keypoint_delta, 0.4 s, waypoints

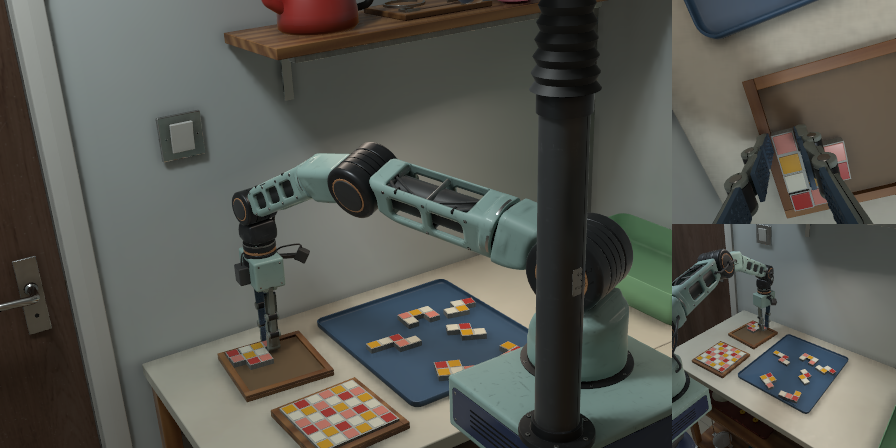R -197 847 1518, -1 100 0, 41 0 -91, 29. Base. Camera 882, -3 38 93, 100 8 0

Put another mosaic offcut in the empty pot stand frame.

R522476500494500503504500498 B500500500
